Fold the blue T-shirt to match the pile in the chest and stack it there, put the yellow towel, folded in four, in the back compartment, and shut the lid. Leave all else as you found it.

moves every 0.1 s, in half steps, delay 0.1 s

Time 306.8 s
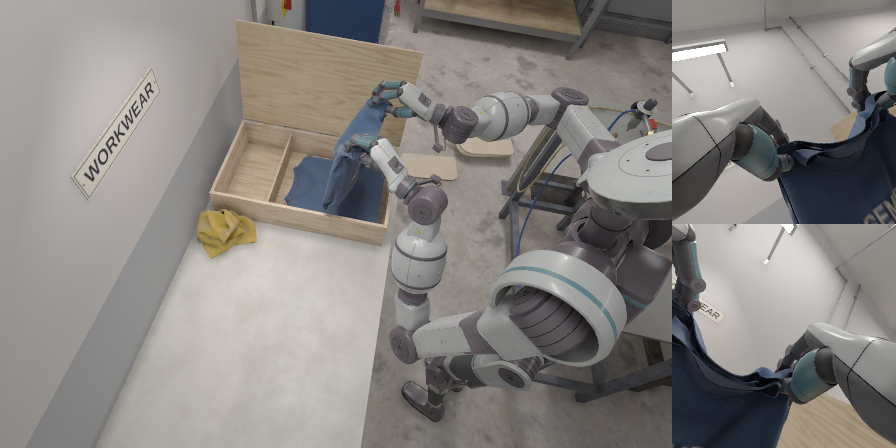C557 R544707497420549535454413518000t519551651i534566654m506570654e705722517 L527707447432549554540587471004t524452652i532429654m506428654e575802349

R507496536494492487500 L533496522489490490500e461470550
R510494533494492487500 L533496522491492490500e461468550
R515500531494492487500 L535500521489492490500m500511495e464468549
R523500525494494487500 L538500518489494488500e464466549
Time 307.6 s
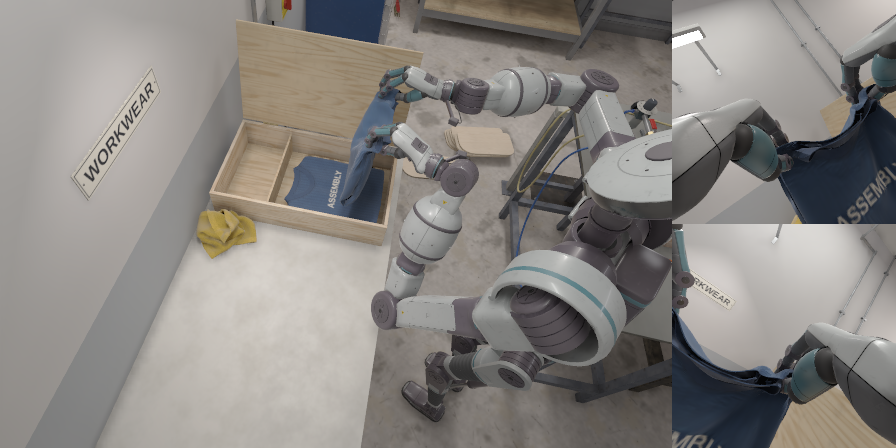C557 R554708507429566525437425520000t519551651i534566654m506570654e720706517 L543708454437566541556575465003t522453652i529429654m506429654e563790369

R545504511497496484500 L545502511492496487500e530488559
R545504511497496484500 L545504511492496487500e533488556
R543502511497498484500 L542504513494498487500e528484554
R541504510495498483500 L542506513493498485500e507476547
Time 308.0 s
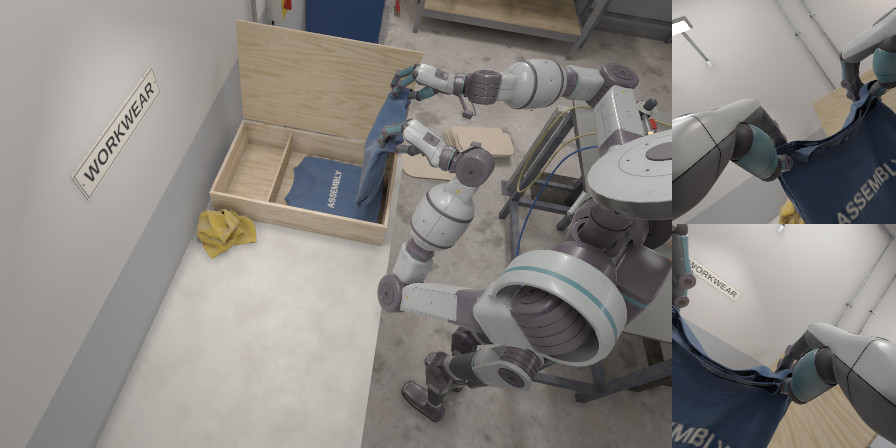C557 R563709509435573522430432520000t519551651i534566654m506570654e727700516 L552709456443573537563568463003t522453652i528429654m506429654e568788378

R537506509496498486500 L539506509492498487500e490468541
R525498507499498491500 L522498503496498492500e486474527
Le497492509
L500500500
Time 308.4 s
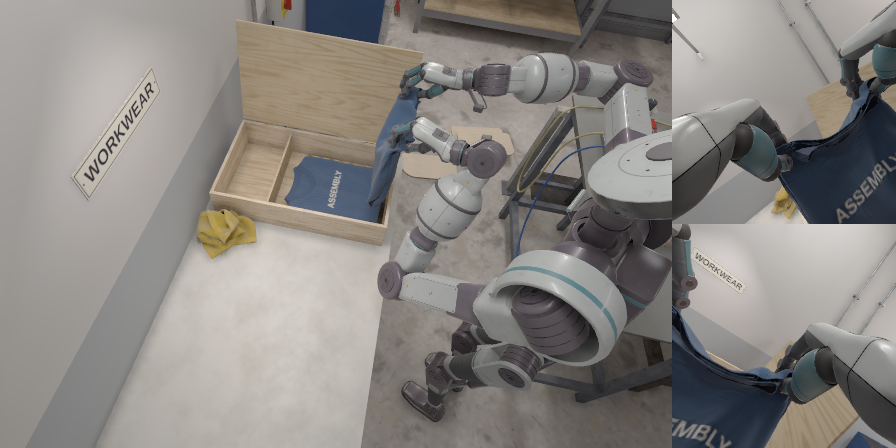C557 R570710510442579520424438521000t519551651i534566654m506570654e734695514 L559710457448578533568562461003t522453652i528429654m506429654e567783385

hold
hold
L500500500
hold
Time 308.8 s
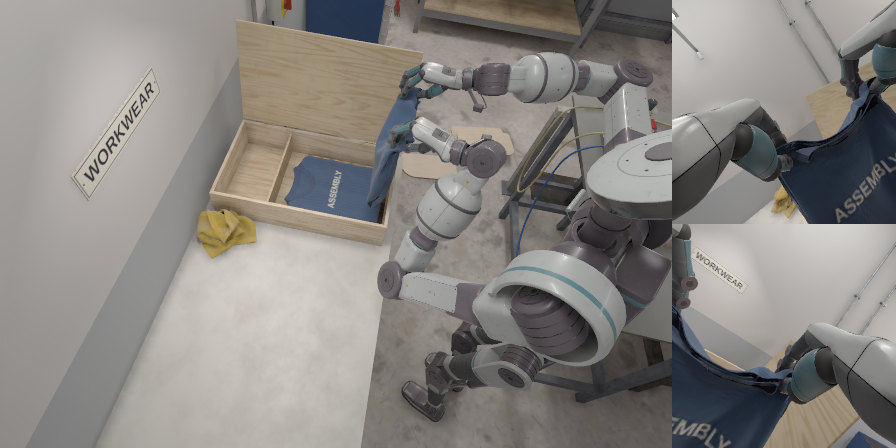C557 R570710510442579520424439521000t519551651i534566654m506570654e734695514 L559710457448578534568562461003t522453652i528429654m506429654e567783386

hold
hold
hold
hold
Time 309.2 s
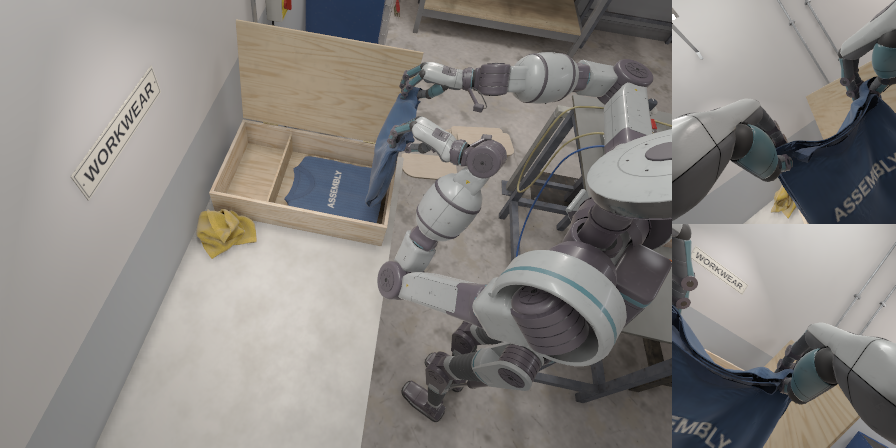C557 R570710510442579520424438521000t519551651i534566654m506570654e734695514 L559710457448578534568562461003t522453652i528429654m506429654e567783386

hold
hold
hold
hold
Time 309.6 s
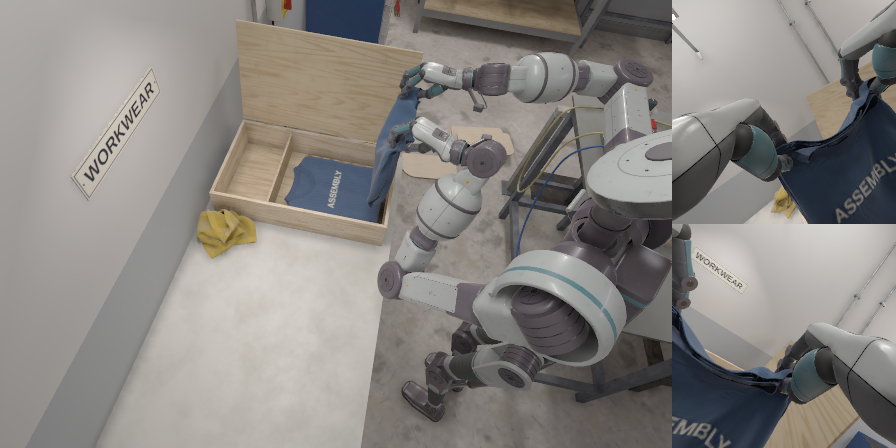C557 R570710510442579520424438521000t519551651i534566654m506570654e734695514 L559710457448578534568562461003t522453652i528429654m506429654e567783386

hold
hold
hold
R500514500498500499500 L500514500499500497500
